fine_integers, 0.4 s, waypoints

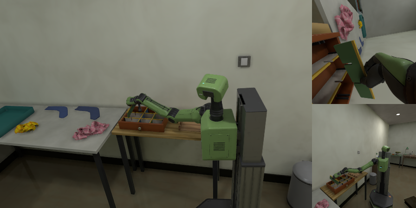R 675 -625 150, 10 -72 -68, 98 -5 20, 0, tips 15 40 123, 24 54 125, 6 54 125, -10 36 64. Base. Camera 141 1038 1068, 17 -86 -48, -98 -13 -12
67477,-62546,14959,18083,15749,-5715,0,1490,3956,12339,2354,5432,12479,609,5435,12453,-1004,3589,6404,0,0,0

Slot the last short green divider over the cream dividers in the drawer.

67989,-60778,13271,18788,16809,-6002,0,1773,5679,11636,2193,4616,12198,549,4631,12021,-1007,3588,6414,3,0,-1
